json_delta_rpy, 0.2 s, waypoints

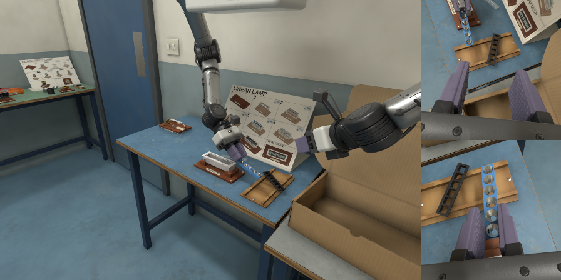R 29 29 117, 12 76 -64, 99 -15 1, 18. L 71 269 253, -41 -71 -57, -87 50 0, 50. Base. Camera 661 434 526, -69 -59 -42, -64 76 -1

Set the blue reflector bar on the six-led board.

{"right": {"position": {"x": -16.0, "y": -105.1, "z": 0.0}, "rotation": {"roll": -0.3, "pitch": 0.3, "yaw": 4.7}, "grip": 0.13}, "left": {"position": {"x": 0.7, "y": -0.1, "z": 0.2}, "rotation": {"roll": 0.1, "pitch": 0.1, "yaw": 0.5}}, "base": {"forward": 0.0, "left": -0.5, "turn_left": 0.0}}
